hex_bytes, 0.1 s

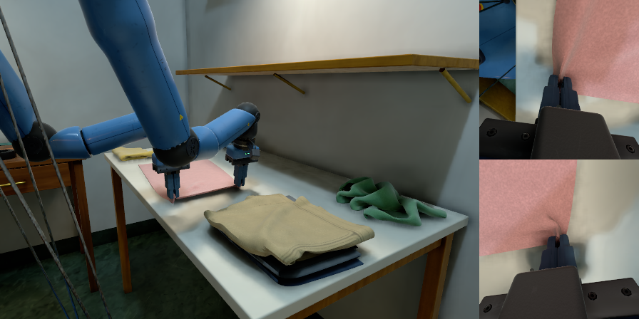R 0 319 961, -10 98 14, 84 0 54, 4. L -194 320 854, 1 100 1, 84 -1 54, 6. Base. Camera 350, 0 25 97, 100 0 0

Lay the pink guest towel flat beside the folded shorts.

7EF7F6811800800800FFF7F8801826800800800EC3800800800
